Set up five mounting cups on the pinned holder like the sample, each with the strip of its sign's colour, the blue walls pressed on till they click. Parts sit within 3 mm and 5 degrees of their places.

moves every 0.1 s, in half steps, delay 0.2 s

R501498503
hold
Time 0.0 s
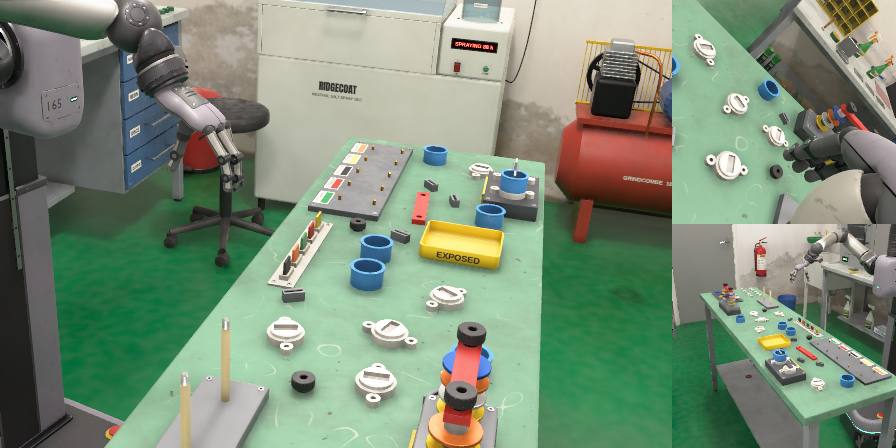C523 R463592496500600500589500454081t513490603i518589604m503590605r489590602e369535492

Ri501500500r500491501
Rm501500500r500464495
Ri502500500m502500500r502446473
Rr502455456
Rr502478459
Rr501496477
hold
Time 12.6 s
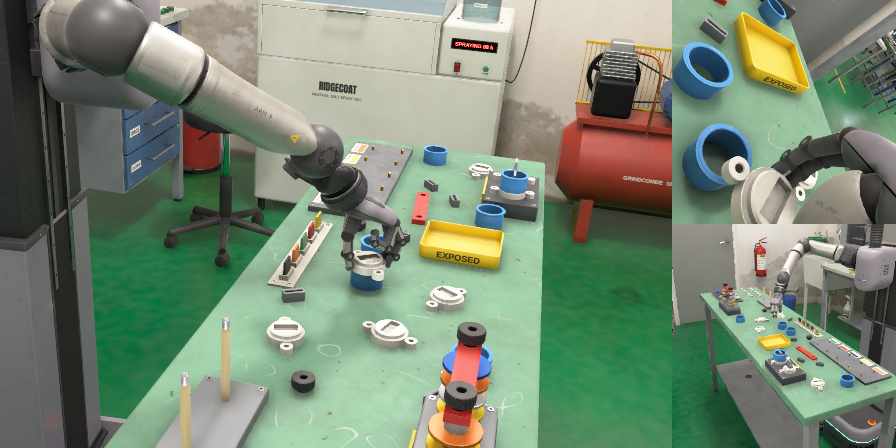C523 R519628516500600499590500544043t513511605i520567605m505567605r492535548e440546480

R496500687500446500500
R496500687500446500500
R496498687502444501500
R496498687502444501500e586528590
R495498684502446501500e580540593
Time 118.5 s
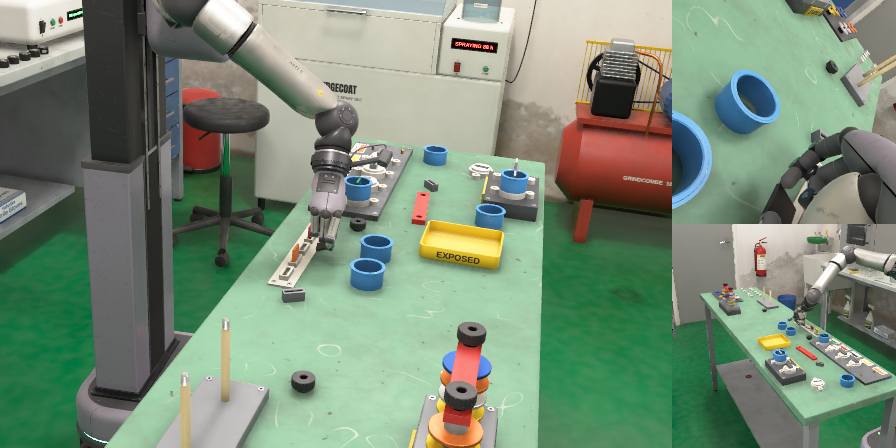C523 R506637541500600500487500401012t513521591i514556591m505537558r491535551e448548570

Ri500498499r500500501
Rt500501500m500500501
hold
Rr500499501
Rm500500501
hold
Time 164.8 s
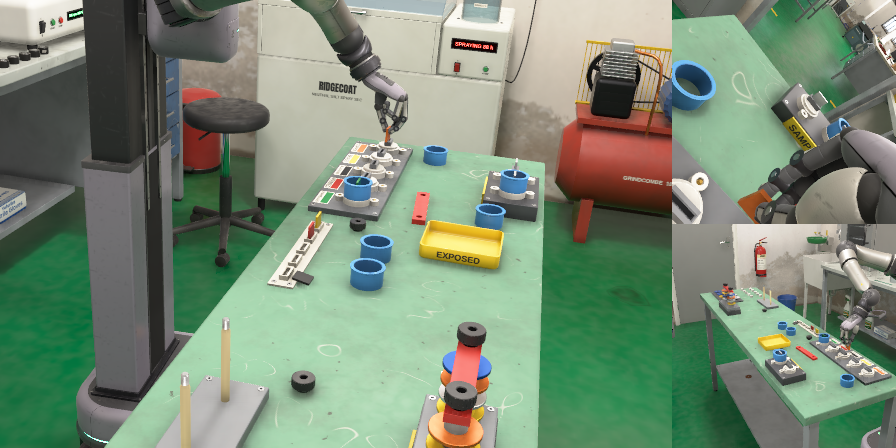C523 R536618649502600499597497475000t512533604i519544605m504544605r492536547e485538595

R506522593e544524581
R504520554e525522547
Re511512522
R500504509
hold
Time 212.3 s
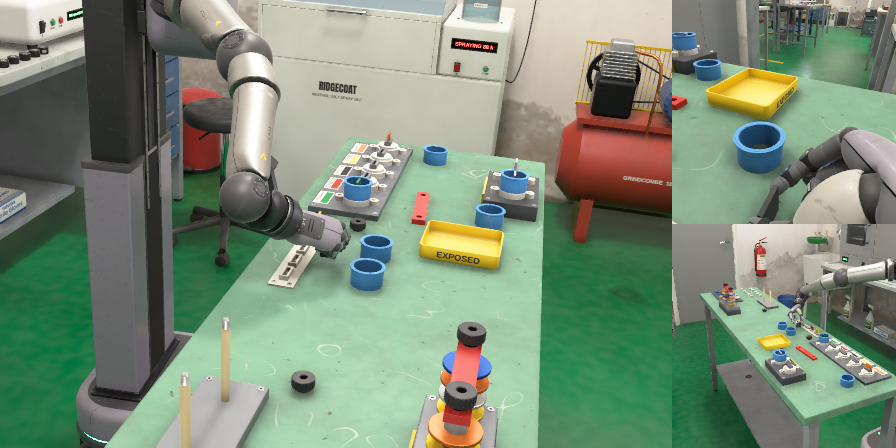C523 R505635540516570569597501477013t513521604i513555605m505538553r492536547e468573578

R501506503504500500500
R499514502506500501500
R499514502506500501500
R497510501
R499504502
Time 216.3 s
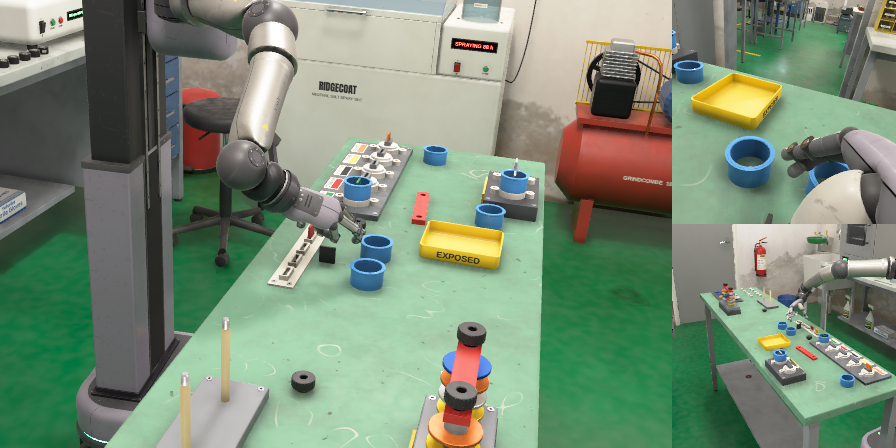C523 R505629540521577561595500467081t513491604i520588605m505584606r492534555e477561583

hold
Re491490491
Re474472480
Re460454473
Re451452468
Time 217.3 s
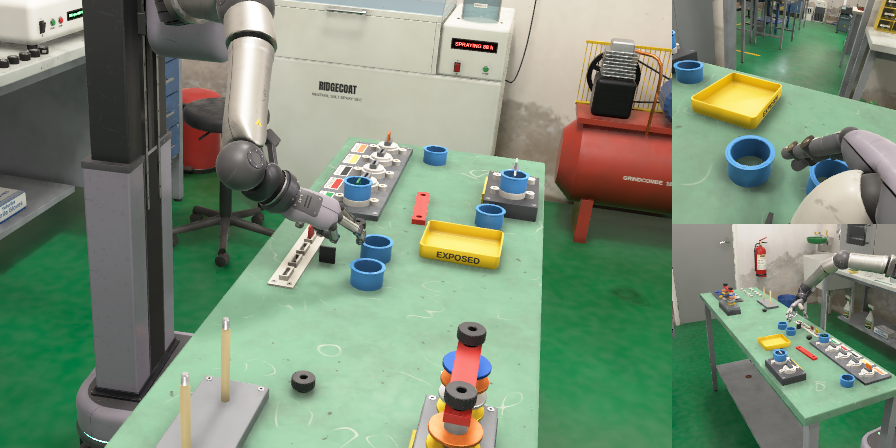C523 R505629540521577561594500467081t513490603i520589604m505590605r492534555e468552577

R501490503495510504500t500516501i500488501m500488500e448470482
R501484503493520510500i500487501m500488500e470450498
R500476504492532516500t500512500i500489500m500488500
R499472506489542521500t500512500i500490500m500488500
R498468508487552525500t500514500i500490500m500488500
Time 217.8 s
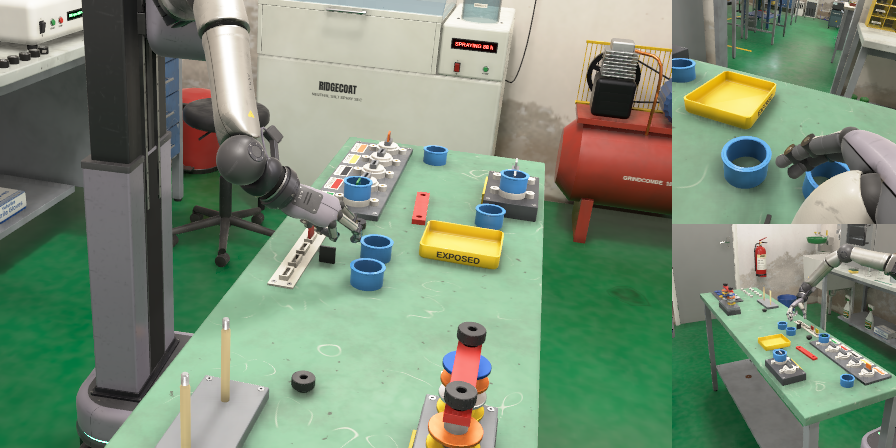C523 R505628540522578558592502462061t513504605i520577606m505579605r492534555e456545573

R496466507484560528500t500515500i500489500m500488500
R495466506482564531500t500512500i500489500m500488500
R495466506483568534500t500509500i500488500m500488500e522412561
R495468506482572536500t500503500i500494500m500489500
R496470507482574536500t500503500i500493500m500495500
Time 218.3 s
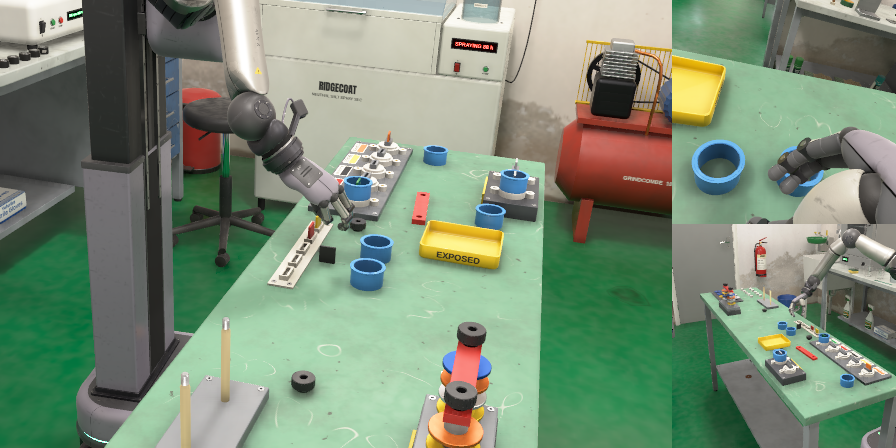C523 R506622540527587541571511430027t513522605i520561606m505561605r492534555e458527580

R495474509482574536500t500501499i500497499m500499499
R497476510482572536500t501507498i500494499m500498499r500500499
R499482511482570536500t500502499i500497499r499500500
R500486509483568534500t501507498i499495499m500495499r500500499
R500490509484562530500t501511496i499494498m500493498r500500497
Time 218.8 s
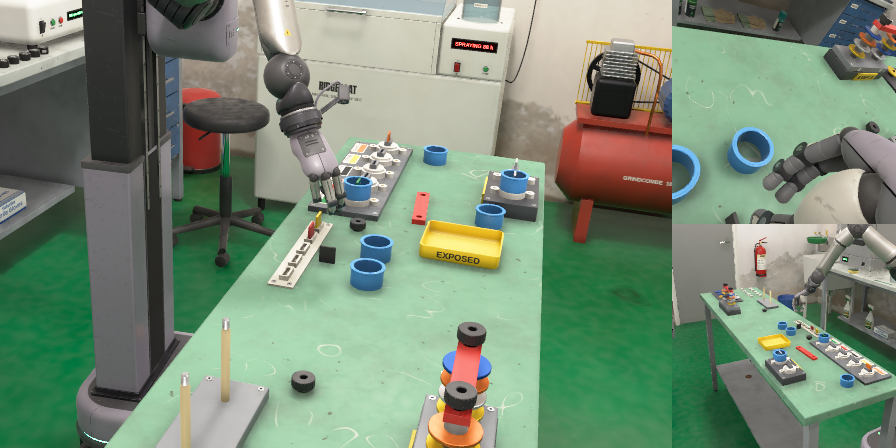C523 R505617540519597517526512404012t513528604i520552605m505554605r492534555e466514593

R501490507486556527500t501513496i499494498
R499494506488548523500t499494502i501504501m500503501r500500501
R502494505490540520500r500500503
R500496504493526514500
hold
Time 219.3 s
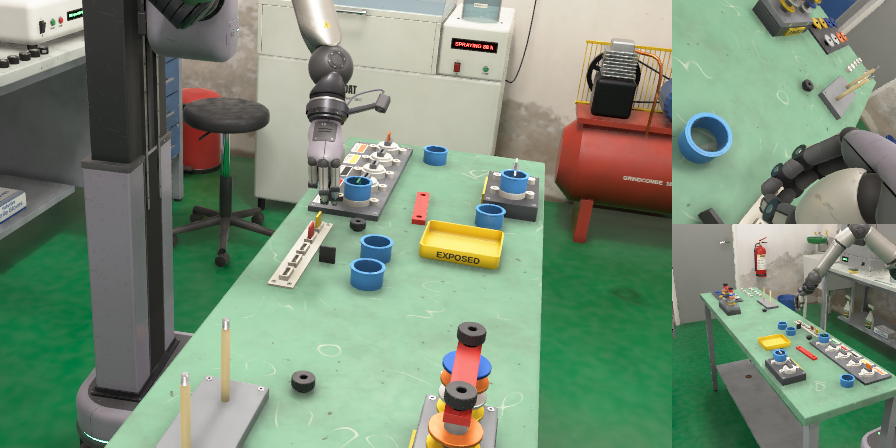C523 R505615540504600503485503401002t513535602i519549604m505549604r492534553e475514602

hold
R499498502
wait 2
R498500504
R495506506502500501500e493502487
R490518511506500505500e483508471
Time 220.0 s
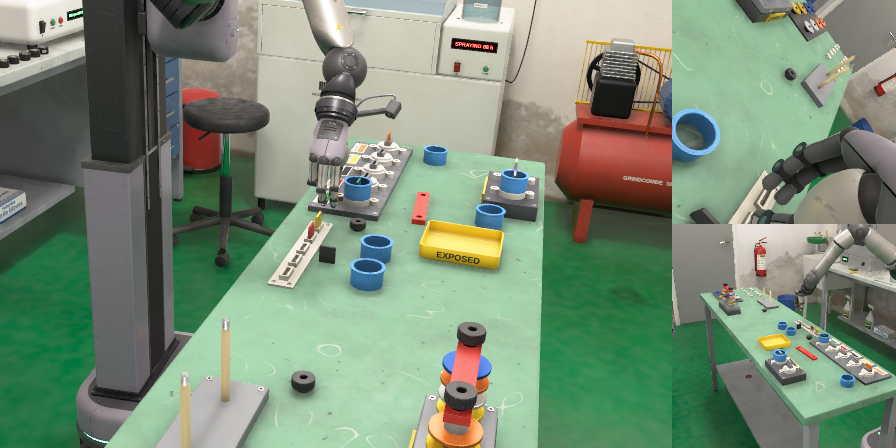C523 R505615540500600500476500403014t513526604i520553605m505553605r492534556e478516603

R485530517509500509500e468514449
R481540519512498511500e453522430
R485542521512496511500e437530418
R492536516e425542410
R502526510503496504500e417552408
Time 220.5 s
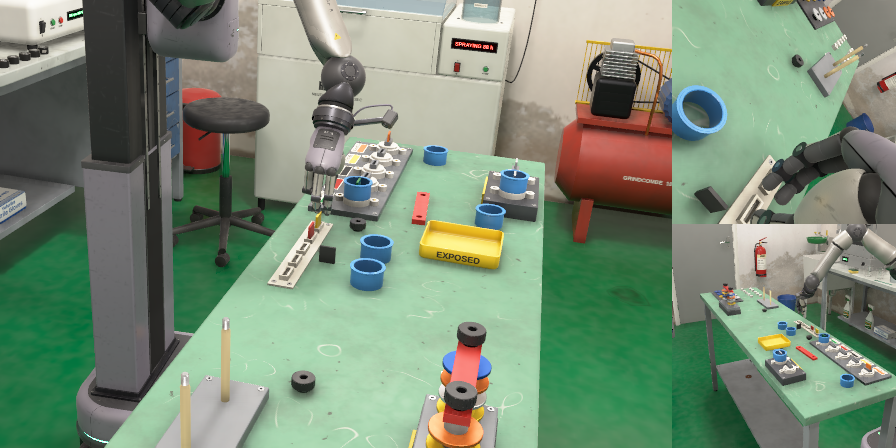C523 R502620543495600505477504403014t513526604i520553605m505553605r492534556e474517597

R509512500497498496500e413556415
R514498489491500491500e417560426
R516488481489502487500e424560438
R515484481487504486500e436554454
R509484482489506490500e456542468
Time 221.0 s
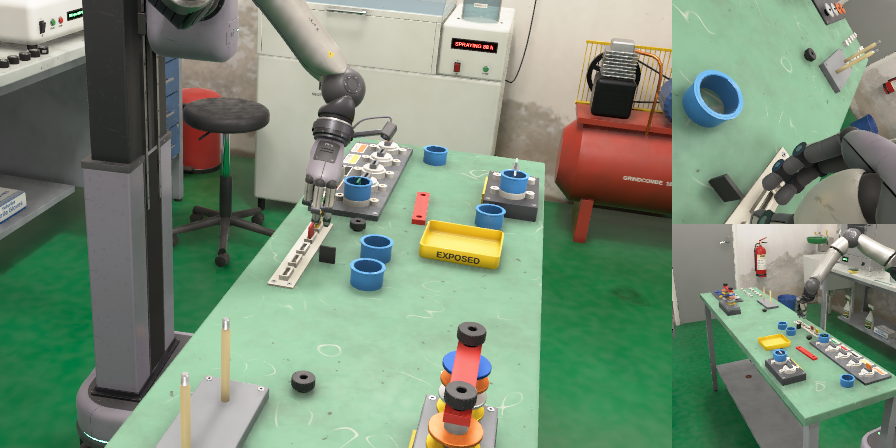C523 R503625543494600506478504402014t513526604i520553605m505553605r492534556e459527580

Re473526482
hold
hold
R502498501498500499500
hold
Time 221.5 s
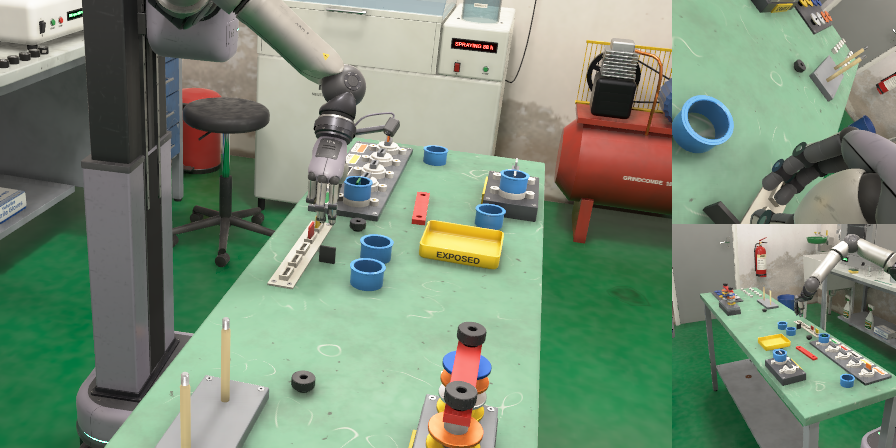C523 R505623540500600500476500403014t513526604i520553605m505553605r492534556e450534574

hold
R499502502
R499516502
R499532502500502500500
R502546501
R502552501
R502554501
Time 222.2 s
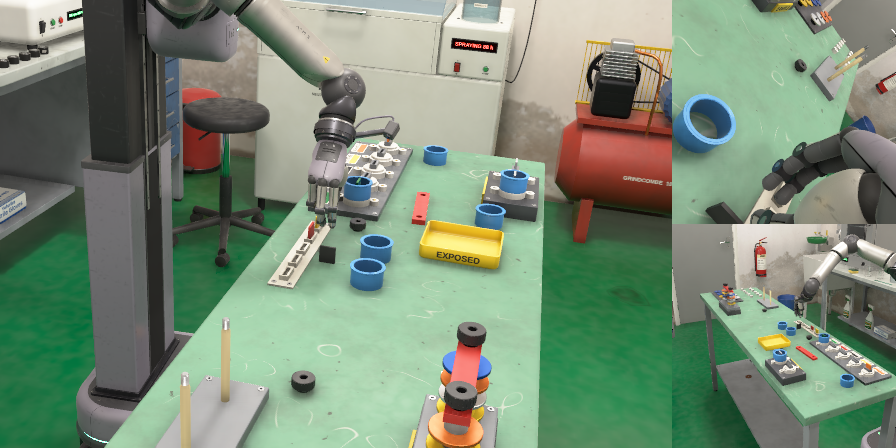C523 R505625540500600500476500403014t513526604i520553605m505553605r492534556e451535574

R501550503t500504500i500496500m500497500
R499538502m500496500
R499524502t500504500i500495500
R499512502t500504500i500495500m500496500
Rt500504500i500495500m500496500
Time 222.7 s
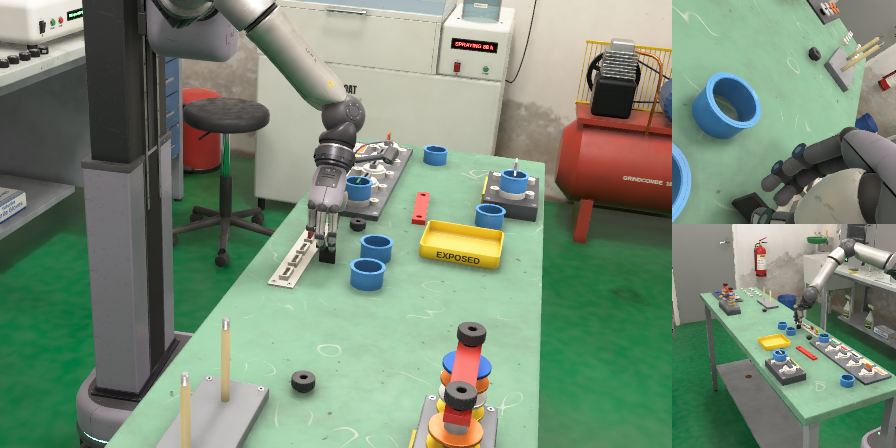C523 R505635540500600500475500403009t513529604i520550605m505551605r492534556e457539574

Rt500504500i500495500m500496500
R499500502t500499500i500497500m500496500
Rt500503499i499498499m500499500
Rt501510496i498495498m500497498r500500498
Rt502518493i498493497m500495497
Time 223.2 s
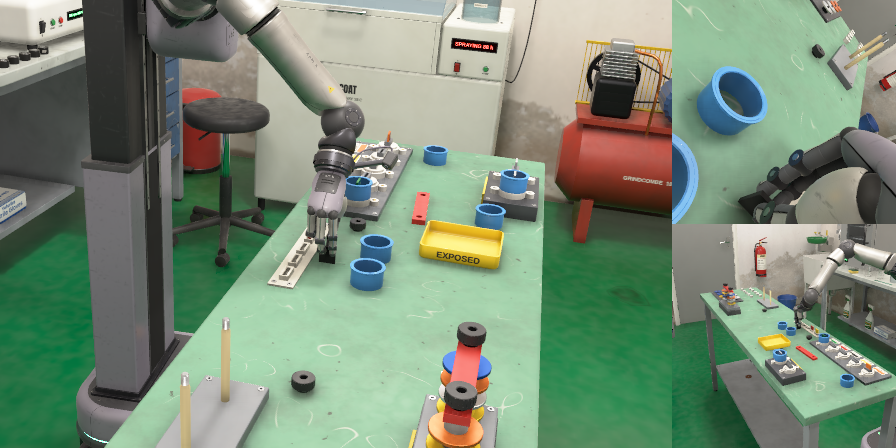C523 R505636540500600500475500403002t513531605i521545606m505546605r492534556e457540574

Rt502518493m500494496r500500497
R499488502i498492496e488500496
R499468502m499493496r500500498
R502440510500498500500t502515494r500500498
R506410523500490500500r500500498
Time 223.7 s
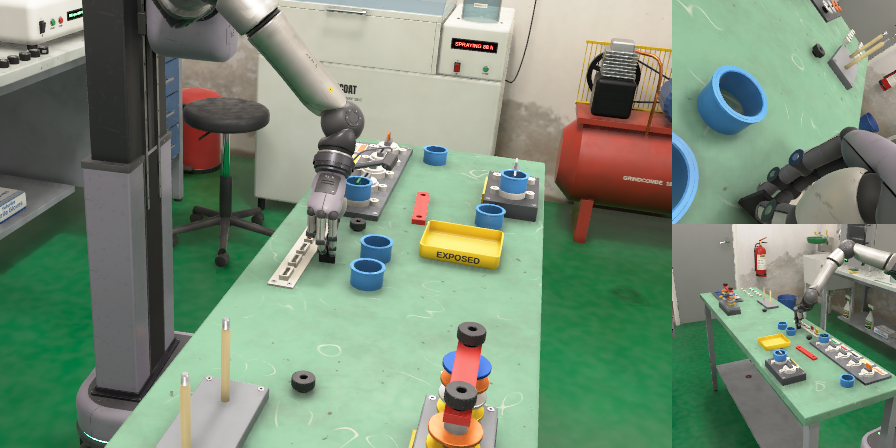C523 R505636540500600500475500403000t513534604i520545605m506546605r492534553e457540574

R512402556500476500500e451448504
R522416597498456499500r500500498e455446508
R529444632498440499500e476454512
R536468652497428501500e498462517
R540486662497424501500r500501498e515468519
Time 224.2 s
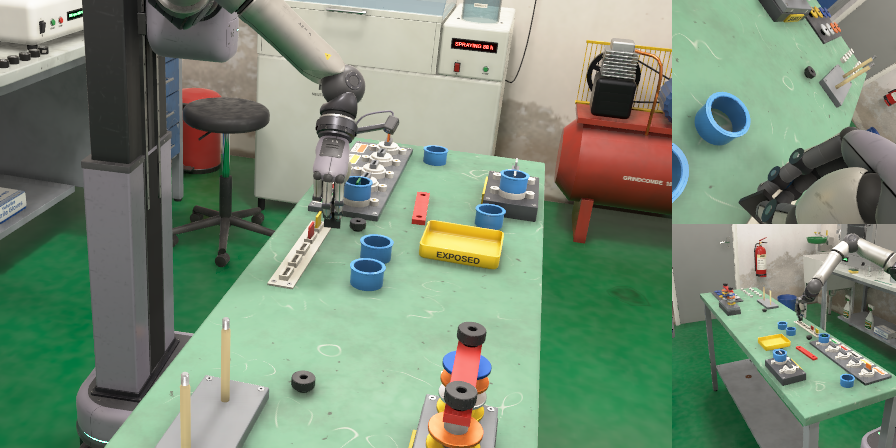C523 R507622547500600500485500401000t512534604i520545605m505546605r492534550e450533574

R540494667498422499500e529476522
R539498669500422500500e540478523
R539498669500422500500e549482527
R539498669500422500500r500501499
R540500667501422498500
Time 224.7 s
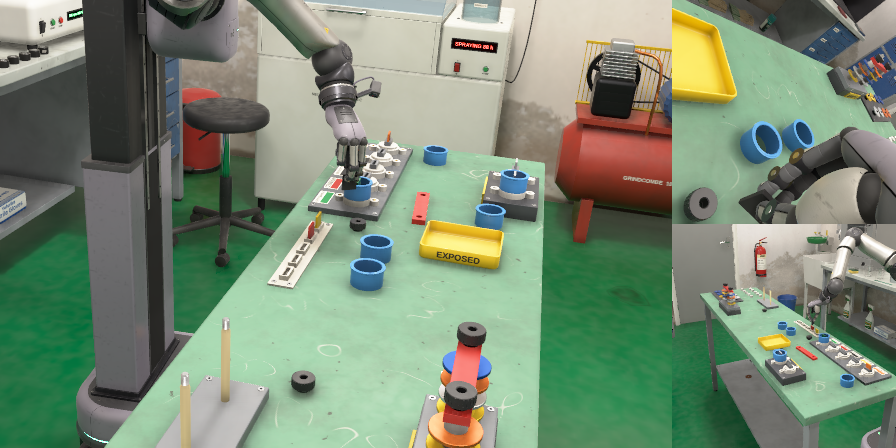C523 R515618577501600498535498406000t512534604i520545605m505546605r492535548e452526578

R539500669501422498500
R539500669501422498500
R539502664501422498500
R538506657501426498500
R532512634501438498500
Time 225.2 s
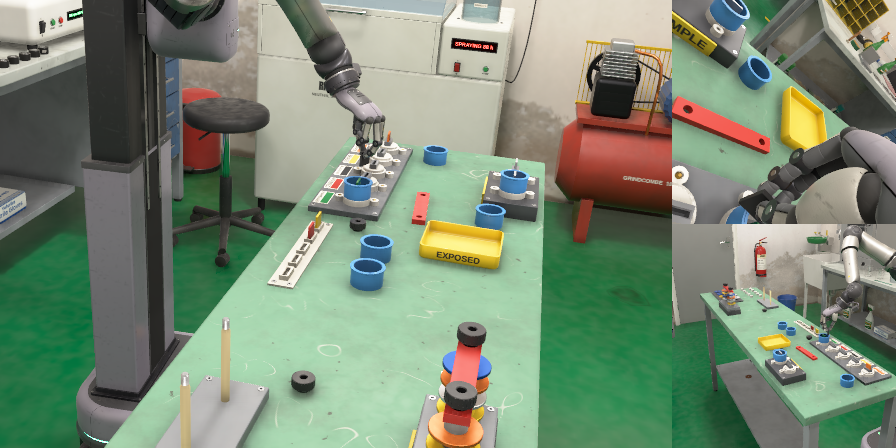C523 R522618610502600498578497437000t512534604i520545605m505546605r492536547e465523586

R524522602501454498500
R514522564501470498500
R507516535
hold
hold
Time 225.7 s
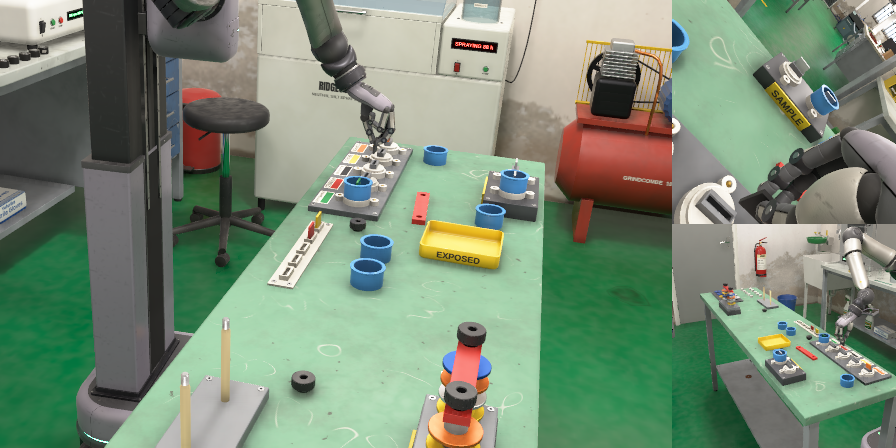C523 R528621634503600499596496472000t512534604i520545605m505546605r492536547e478524595

R501500503
hold
hold
R500508504499504502500
R500516504497510501500
R499522506
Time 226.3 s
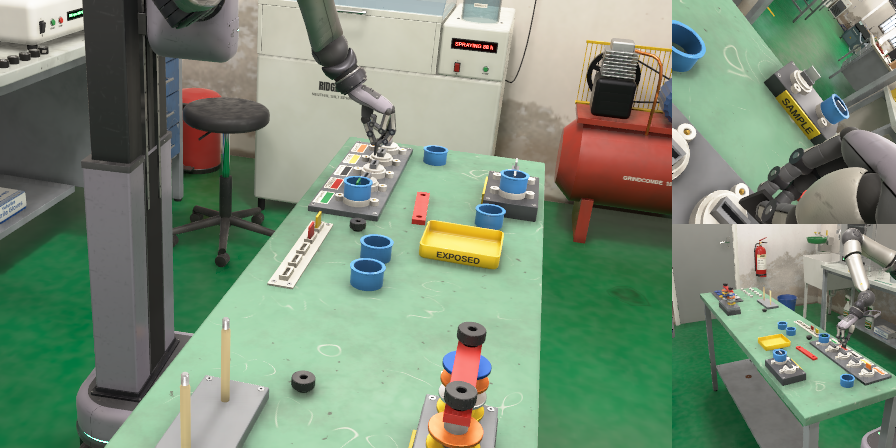C523 R529622636504600500597496475000t512534604i520545605m505546605r492536547e479525596

R500524504
R500524504
R499520502
R499514502
hold
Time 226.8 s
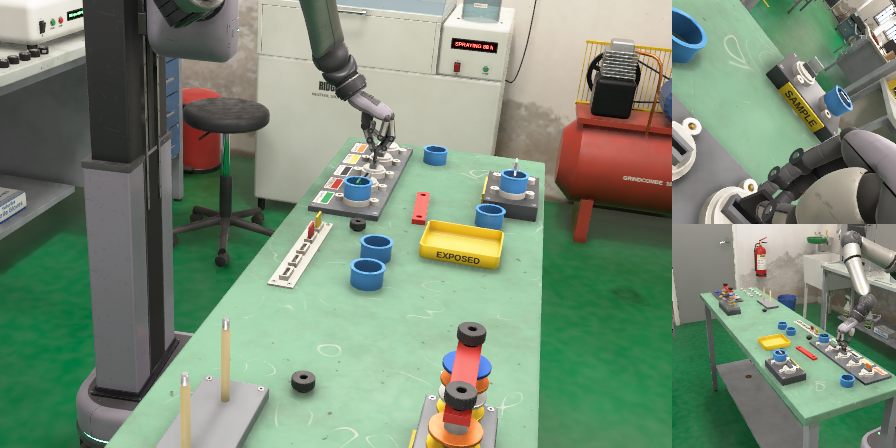C523 R529626636503600498596496471000t512534604i520545605m505546605r492536547e482528597

hold
hold
hold
R499506502
R499512502t501511496i499494498m500494497
Rt500504499i499498499m500498499
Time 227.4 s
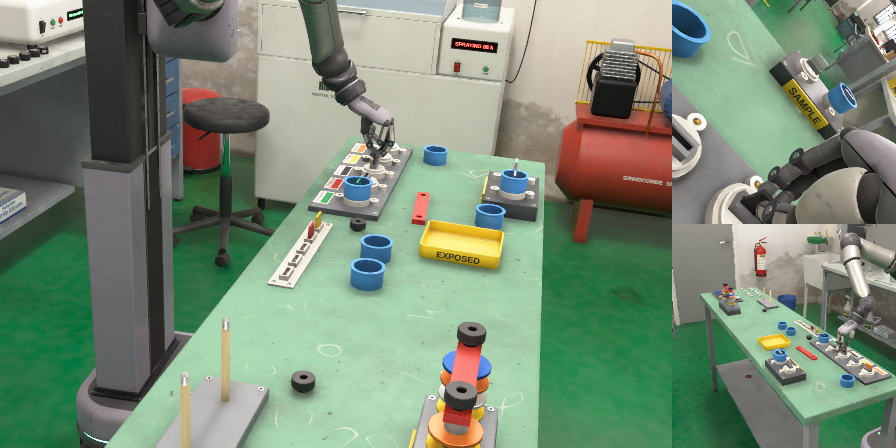C523 R529628636503600498596496471000t512534604i520545605m505546605r492536547e483530598

Rt500499500i500501500m500501500
Rt500498500i500502500m500502500
Rt500497500i500503500m500504500
Rt500496500i500504500m500504500
hold
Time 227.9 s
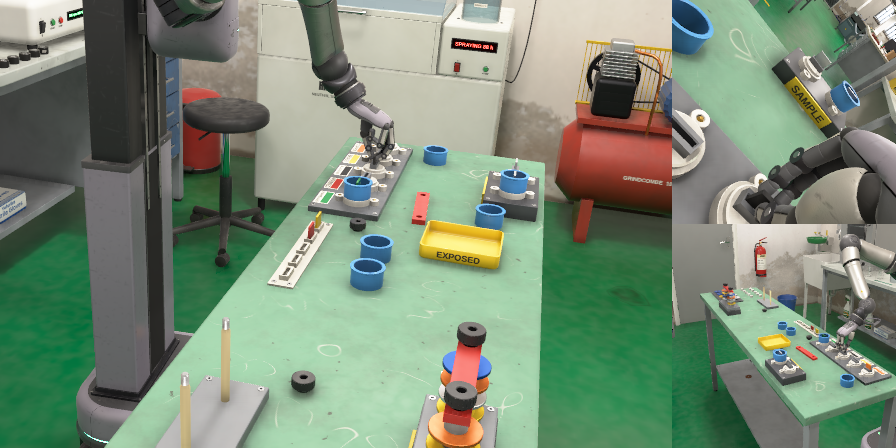C523 R529630636503600498596496471002t512532604i520546605m505547605r492536547e484531598

Ri500504500r500499503
Rt500498500m500501500r500498505
Rr500498507
R499496502
R500476500r500500504
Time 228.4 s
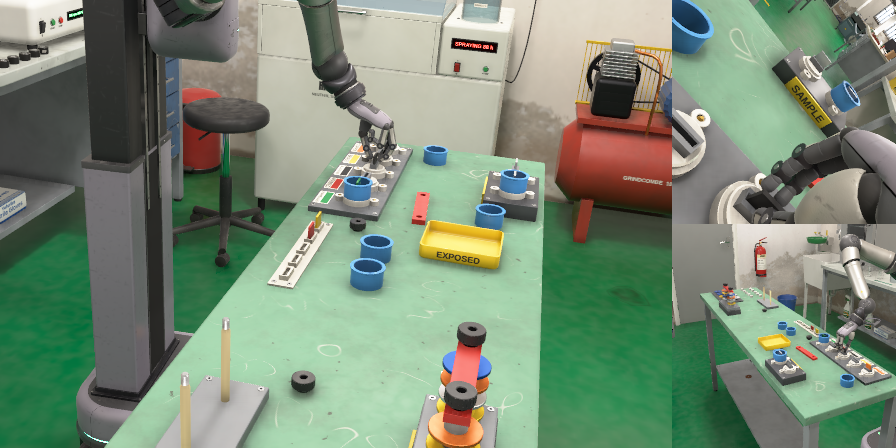C523 R529630636503600498596496471011t512528604i520551605m505551605r492535549e484531598

R498458490500504500500t501495500i500504500m500505500
R497452449500518500500t501487500i500513500m500513500
R495462401502532501500t500479500i500521500m500521500
R492476359502546501500t500478500i500521500m500521500
R492488334501554503500t500485500
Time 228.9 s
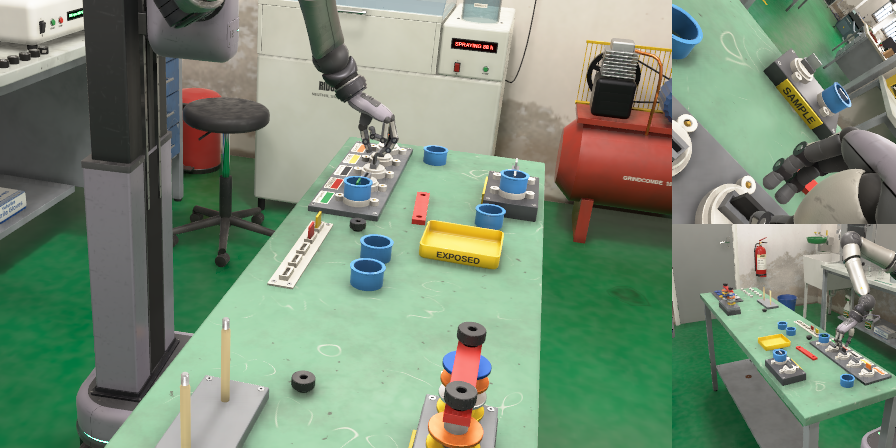C523 R529625634503600498595496468020t513523604i520556605m505556605r492534555e481527596

R491494322501558503500
R491498317501560503500
R491498317501560503500
R489500316500560500500
R490498315500560500500
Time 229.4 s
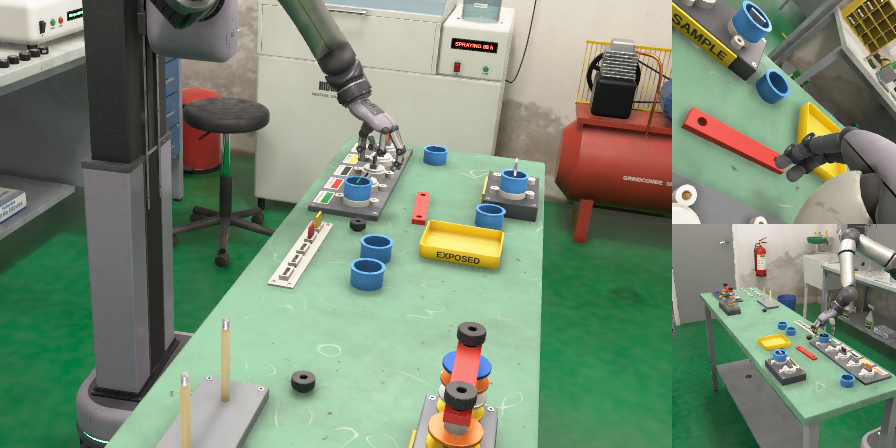C523 R528622603502600499578498438062t513502604i520577605m505577605r492534555e466526584

R490498315500558500500
R491500322499556502500
R492500334499554502500
R492506363500544500500
R493510400500534500500
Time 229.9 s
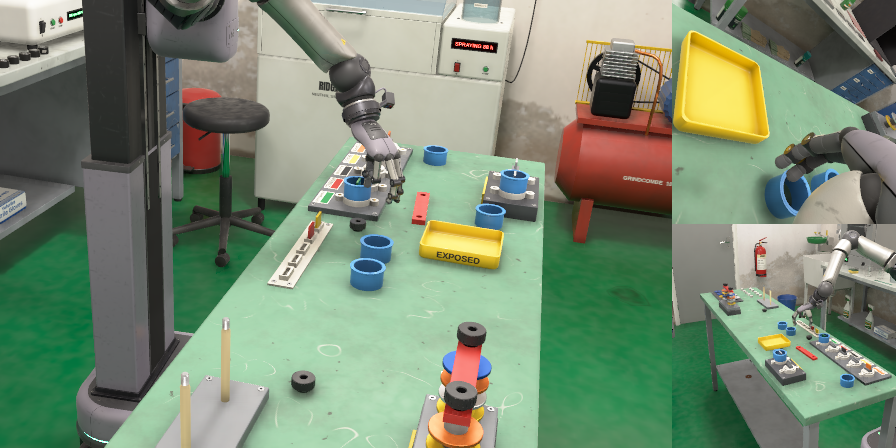C523 R526622566500600500548500412062t513502604i520577605m505577605r492534555e457530578

R495510439
hold
hold
hold
hold
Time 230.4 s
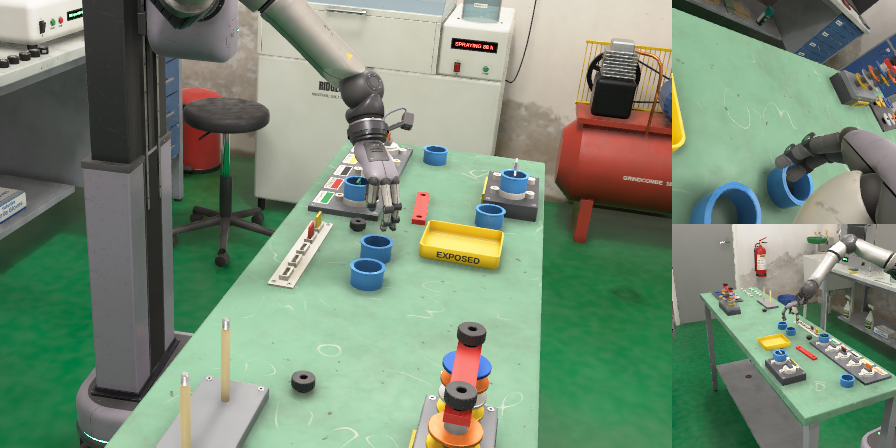C523 R525624546500600500527500404062t513502604i520577605m505577605r492534555e459533577

R499528506
R498558508e523532499
R498570508
R500564504t500505500i500495500m500496500
R501544503m500495500
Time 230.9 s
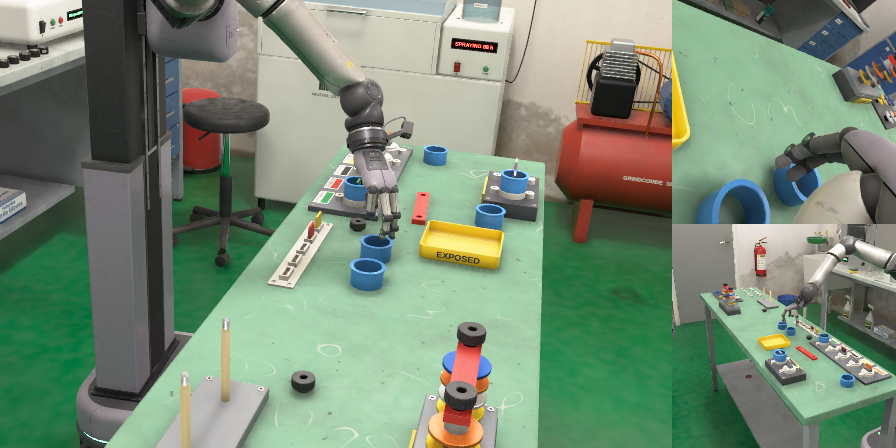C523 R525629546500600500527500404062t513502604i520577605m505577605r492534555e461535577

R499528502t500505500i500495500m500495500
Rt500505500i500495500m500495500
Rt500505500i500495500m500495500
Rt500505500m500495500
Rt500502500i500499500m500499500
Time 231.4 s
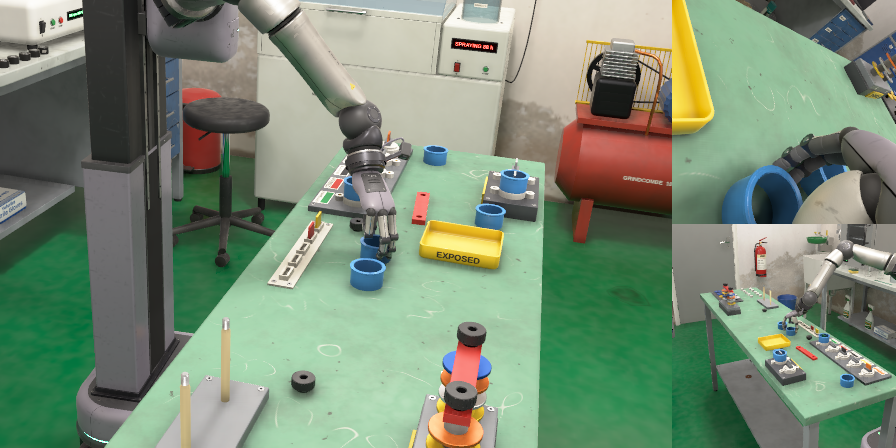C523 R525637546500600500527500404050t513508604i520570605m505571605r492534555e465540578

Rt500508500i499496500m500497500r500500499
Rt501515498i499493499m500494499r500500497
R498496504t501518498i499492500m500492499
R498478504t501518497i499490499m500491498
R499454506m500490498r500500498
R501422523500494500500r500500498
R500400547500486500500r500500498e449444498
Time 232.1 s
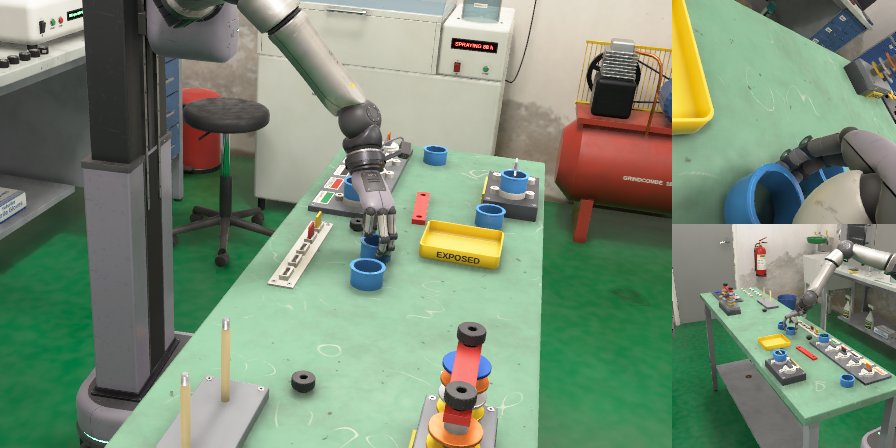C523 R525636547500600500527500404044t513511605i520567606m505568605r492534552e465540578

R503404589500470500500e449440503
R503424625500458500500r500500498e458444507
R504454653500448500500e478458511
R506478667500444500500e499468515
R508492673500442500500r500501498e515476519
